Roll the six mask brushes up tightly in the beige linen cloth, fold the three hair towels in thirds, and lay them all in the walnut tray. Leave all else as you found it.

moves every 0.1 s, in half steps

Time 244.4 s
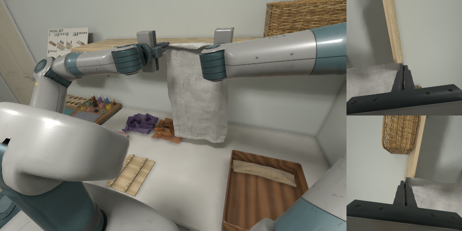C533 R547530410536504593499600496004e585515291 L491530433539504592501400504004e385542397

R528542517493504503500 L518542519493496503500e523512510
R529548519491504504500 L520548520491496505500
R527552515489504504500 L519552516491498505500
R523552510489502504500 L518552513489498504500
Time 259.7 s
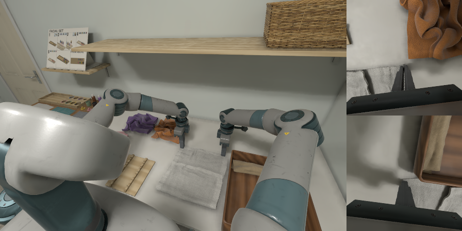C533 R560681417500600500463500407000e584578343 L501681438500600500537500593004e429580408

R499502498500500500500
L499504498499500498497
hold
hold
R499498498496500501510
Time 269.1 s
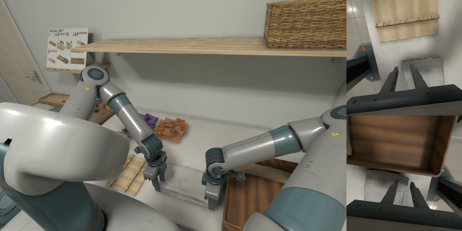C533 R529673345502600504463505407055e599564324 L472674368502600504537495593055e416555404

R504498509504500499500 L504498509504500499500
R504498509504500499500 L502498510504500499500
R500504506 L501504508
R499510503 L500510504
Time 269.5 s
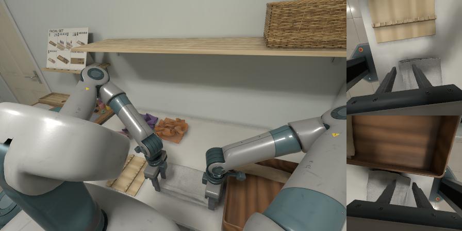C533 R530674346502600506463506407056e599564324 L472674370502600506537493593056e416554404

R497516499 L500516500
R499520498e508532503 L499520498
R499522498e510542503 L499522498
R499524498e510548503 L499524498
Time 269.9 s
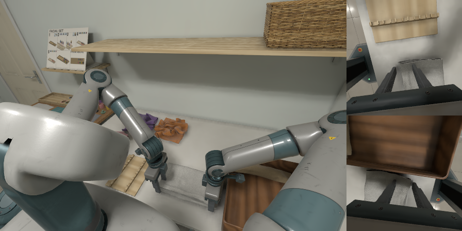C533 R530677347503600506463506407056e600568325 L472677370502600506537493593056e417557405

R499522498e509538501 L499522498
R499518498e503528503 L499518498e497530510
L497510499
R497504499
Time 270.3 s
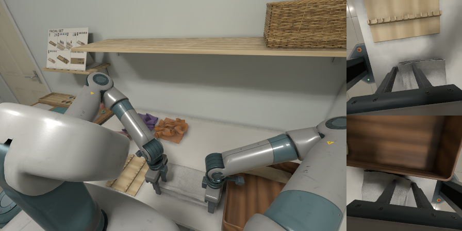C533 R530680346503600506463507407056e601573325 L473680370503600506537493593056e417561406

hold
hold
R500502500500500500494 L499502498500500500494
hold
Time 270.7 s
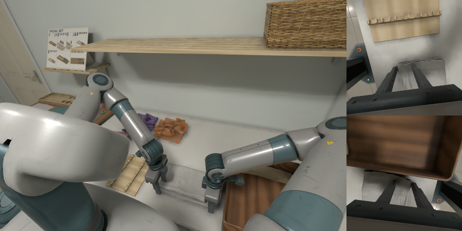C533 R530680347503600507463507407051e601573325 L473680370503600507537493593050e417562406

hold
hold
hold
R499500496500500500494 L499502496498500501494
L499502498
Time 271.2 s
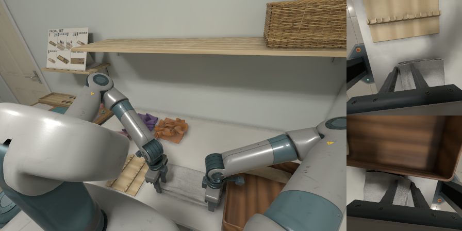C533 R530680347503600507463508407045e601573325 L473680370503600507537492593045e417562406

R499502496 L497502497498500501497
hold
hold
R499500496498500501492 L499502496498500501495
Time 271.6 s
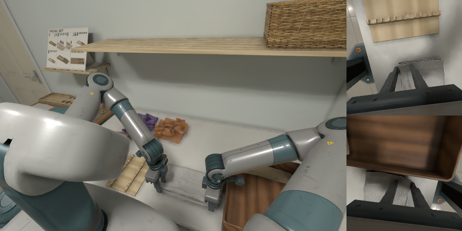C533 R530680347503600508463508407045e601573325 L473680370503600507537492593042e417562406

hold
hold
R497502497
R497502497498500501494 L497502497500500500493
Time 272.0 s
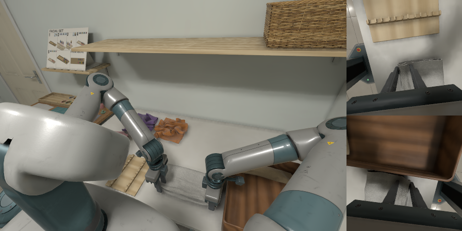C533 R530680347503600507463508407032e601573325 L473680370503600507537493593032e417562406

hold
R499502496 L497504497
hold
hold
R499502496498500501494 L497502497498500501494
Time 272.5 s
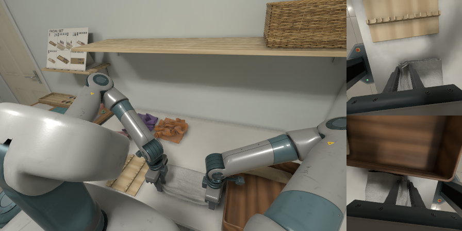C533 R530680347503600507463508407032e601573325 L473680370503600508537492593032e417562406

hold
hold
hold
R499502496497502499493 L499504496498500501492
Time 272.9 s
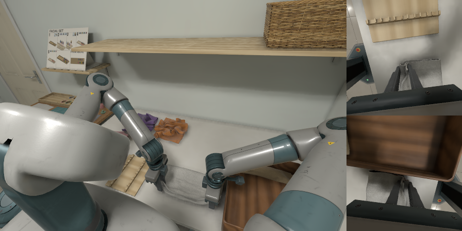C533 R530680347503600507463508407021e601573325 L473680370503600507537492593020e417562406

hold
hold
R499502496498500501500
hold
